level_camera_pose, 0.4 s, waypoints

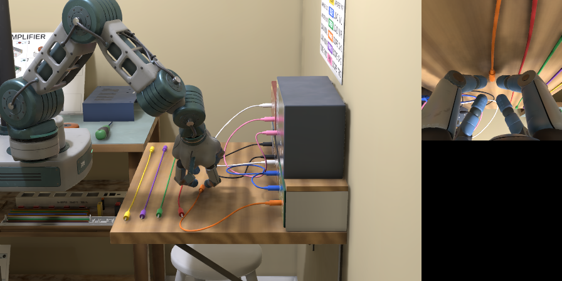R -30 563 1591, 9 80 60, -61 -43 66, 29, tips 0 -24 158, 24 0 157, 0 24 158, -24 0 158. Base. Camera 604, 0 29 96, 100 2 0
R492641648509580560439457566029t500500500i500500500m500500500r500500500 B500500500

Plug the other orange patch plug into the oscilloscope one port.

R492646648510580559439458567029
